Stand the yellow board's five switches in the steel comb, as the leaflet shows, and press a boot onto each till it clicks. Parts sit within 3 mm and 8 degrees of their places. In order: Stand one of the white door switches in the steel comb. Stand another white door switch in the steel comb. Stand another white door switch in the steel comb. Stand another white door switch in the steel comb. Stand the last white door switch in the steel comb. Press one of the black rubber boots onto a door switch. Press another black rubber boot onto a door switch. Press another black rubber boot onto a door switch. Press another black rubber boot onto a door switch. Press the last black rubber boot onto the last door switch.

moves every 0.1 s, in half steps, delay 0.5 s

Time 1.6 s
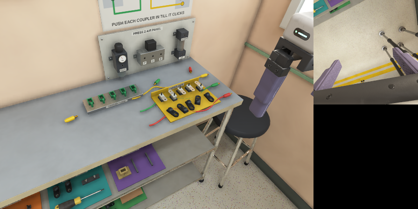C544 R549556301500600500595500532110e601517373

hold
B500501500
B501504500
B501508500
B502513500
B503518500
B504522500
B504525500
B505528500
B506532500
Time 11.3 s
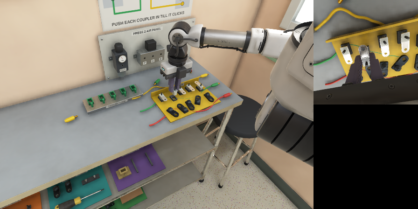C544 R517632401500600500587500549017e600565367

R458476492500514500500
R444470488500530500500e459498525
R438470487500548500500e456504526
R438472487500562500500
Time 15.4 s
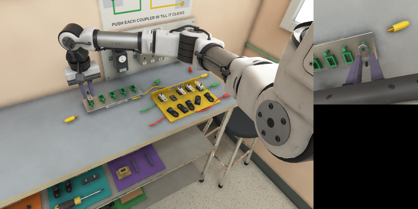C544 R434632387499600500413499450017e525573377

hold
hold
R500504500500500500513
hold
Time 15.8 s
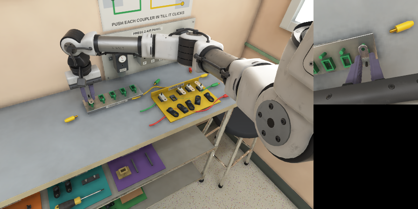C544 R434636387499600500413499450017e525575377

hold
hold
hold
hold
R500484500e498500501
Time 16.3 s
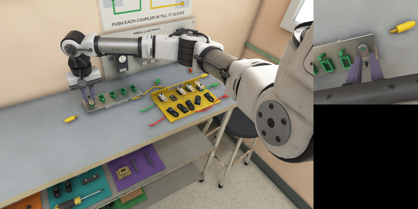C544 R434637387499600500413499450017e525575377

R500456500
R514436504
R541432511
R573436520
R598440527
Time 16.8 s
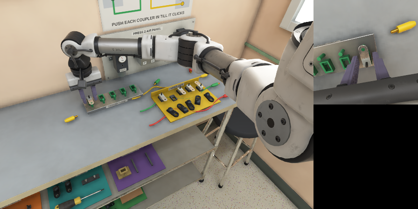C544 R434638387499600500413499450030e525575377

R616450532499500498500
R625462533
R629476534e616502496
R634488535
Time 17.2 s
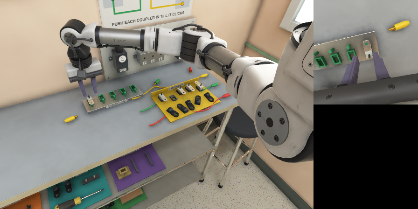C544 R438627388499600500413499450030e528572379

R633498533
R634504535
R633510533
R634514535
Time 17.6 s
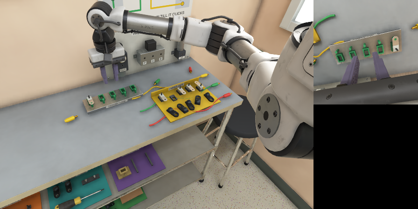C544 R460617394499600501413500450030e549568382

R631518533e595512455
R629524534e589514450
R629530534e582516446
R629532534e575514444
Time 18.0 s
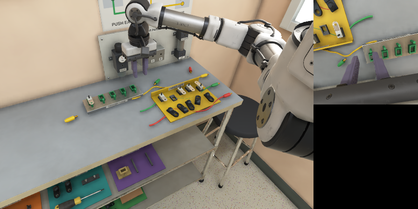C544 R486615402499600501413500450030e573569378

R622536532
R611540527
R589540523
R563538516
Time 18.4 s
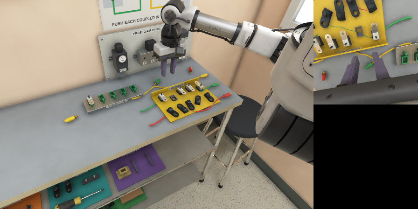C544 R513619409499600500413500450030e594571369

R536528510
R516514504
hold
hold
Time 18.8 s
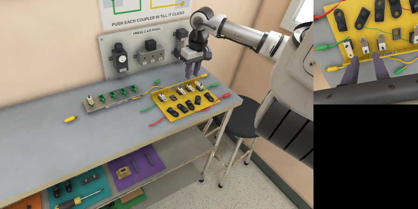C544 R538626416499600500413500450030e608574359

hold
R500516500
R501532498
R501538498500502500500
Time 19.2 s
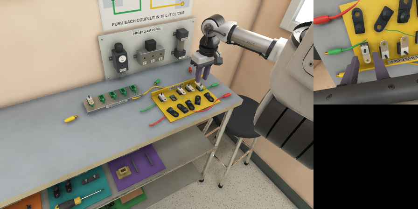C544 R547632419500600500413500450030e611575355

R499530498
R500520500
R500510500
hold
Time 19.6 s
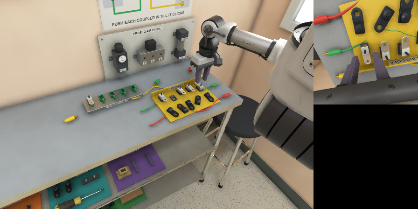C544 R547633419500600501413500450030e611576355

hold
R500500500500500500470
hold
hold
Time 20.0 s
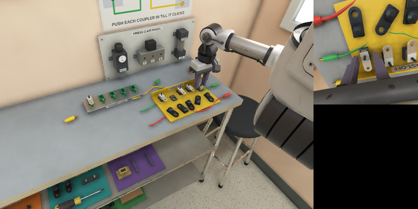C544 R547639418500600501413500451030e611579354

hold
hold
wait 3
R500494500
R500482500
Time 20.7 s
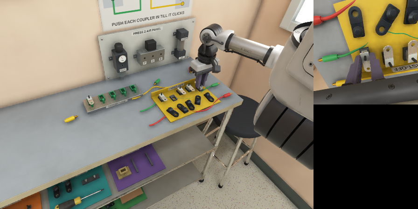C544 R547640418500600501413500451017e611579354

R500468500
R500456500
R500460500
R500478500
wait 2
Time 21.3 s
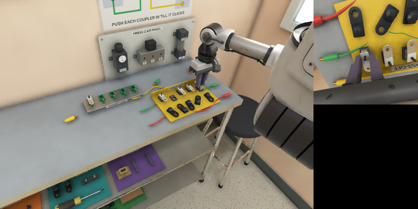C544 R547638418500600501413500451017e611578354

R500500500
hold
R486494496500498500500e495506504
R461488487500492500500
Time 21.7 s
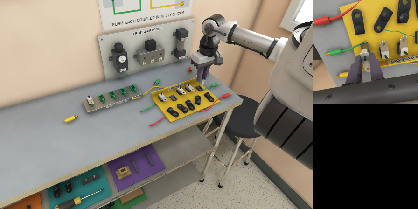C544 R547631418500600501413500451017e612575355

R439482477500480500500
R427478474500462500500
R423476473500444500500
R420478472498434501500
R420480472498428501500
R423480473500422500500
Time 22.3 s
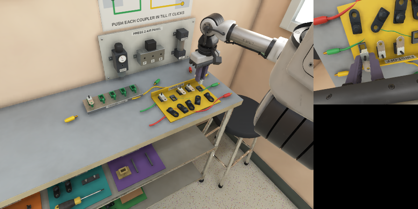C544 R545630418500600501413500450017e611575356

R421480474500418500500e456486534
R421482474500414500500e452490533
R420486476498412501500
R420488478500410500500
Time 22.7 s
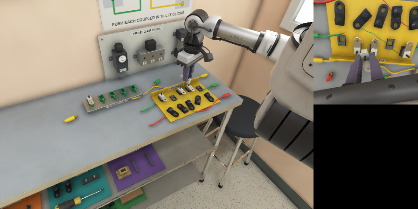C544 R529626411500600501436500423017e605572362

R418492479500408500500
R416496479501406502500
R417500481498406501500
R416502484500406500500e428498526
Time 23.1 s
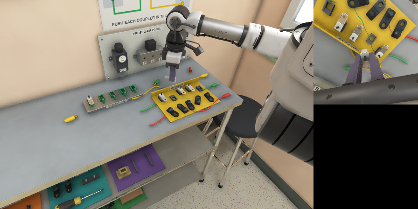C544 R515622406500600501480501402017e595568369

R416502486500408500500
R417504487501410502500
R417506487499412502500
R415506488500416500500
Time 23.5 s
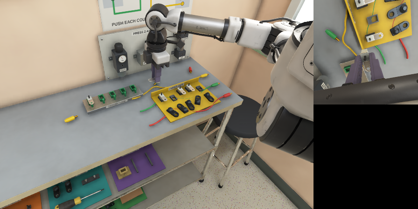C544 R496620401500600501550501414017e583565376

R416508490500420500500
R416508492501426502500
R416510492501432502500
R416512492500438500500
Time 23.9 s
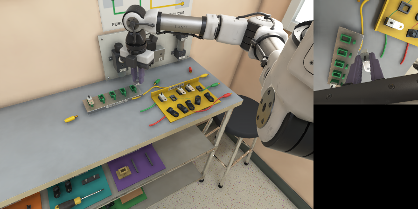C544 R481620398500600501589500455017e568564381

R423520494500452500500e421514495
R438526494500474500500e435518492
R459526496501490502500
R481512499
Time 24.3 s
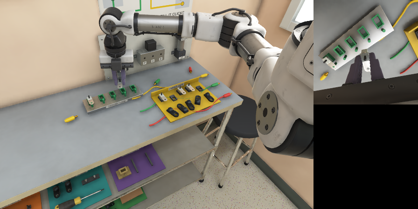C544 R462622395499600500599501517017e552562383

hold
hold
hold
R500516500
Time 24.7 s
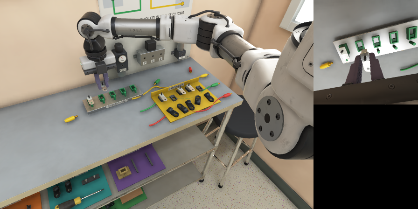C544 R448625394500600500588500548017e536564382

R502532499499500498500
R502538499
R500530500
R499522502
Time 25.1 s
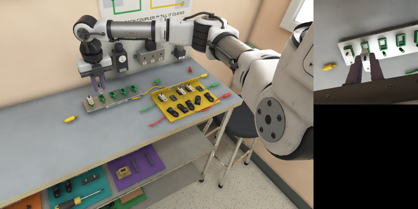C544 R444627393499600500587501550017e535565381

R499518502
R500516500
R500514500
R500508500
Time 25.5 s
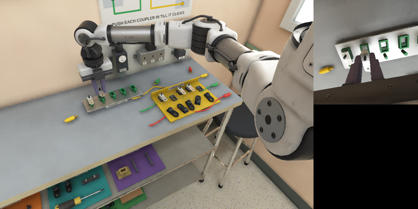C544 R444632393500600500587500550017e534567381

R500504500
hold
hold
R500504500500500500513
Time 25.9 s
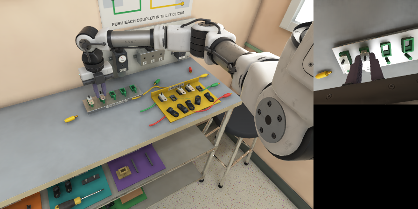C544 R444636393500600500587500550017e533569380

hold
hold
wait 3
R502482499
R500454500
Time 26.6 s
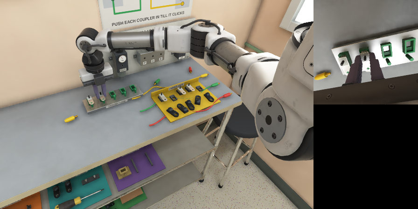C544 R444637393499600500587500550017e533569380

R517442501
R549452504
R585466506
R611474506
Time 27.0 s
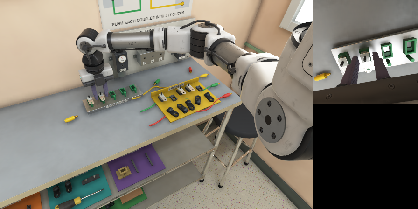C544 R444638393500600500587500550030e533569380

R624478509e620498497
R630486509e624502488
R632496508
R634504508
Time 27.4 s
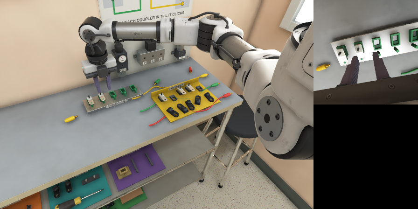C544 R448629394499600500587500550030e538565382

R626512508
R612520506
R587528505
R557538502
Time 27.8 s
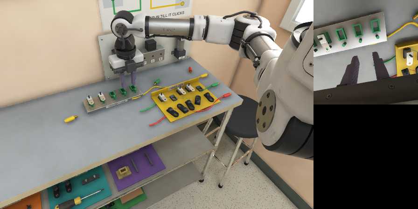C544 R475624396499600501587500550030e562563382

R530532501
R511518501
R502504501
hold
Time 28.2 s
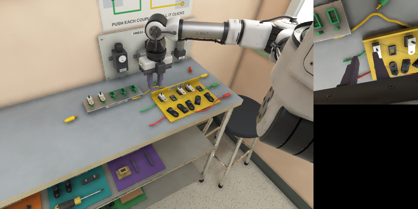C544 R500627398499600501587500550030e585563375

hold
R500518500
R498534501e496522499
R498538501e499528496
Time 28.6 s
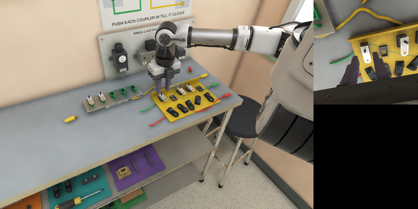C544 R505632398500600500587500550030e592565372

R499530502e498518499
R501520502e499510498
hold
R500502500
hold
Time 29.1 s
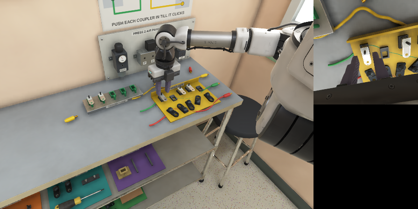C544 R505635398500600500587500550030e592567372

R500500500500500500470
hold
hold
hold
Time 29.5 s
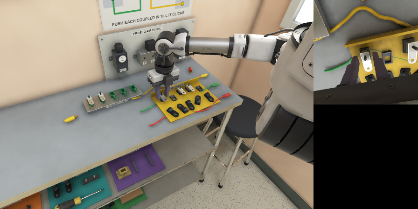C544 R505640398500600500587500550030e591570371

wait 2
R500494500
R500484500
R500468500
R500456500
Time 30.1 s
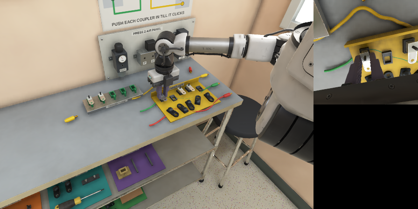C544 R505640398500600500587500550017e591570371

R500460500
R500478500
hold
R500500500
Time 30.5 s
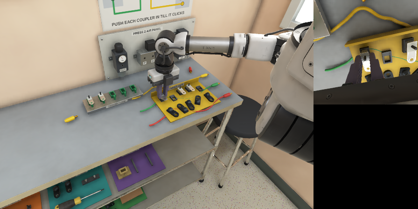C544 R505638398500600500587500550017e591569371

hold
R496496499
R473484502
R444470502
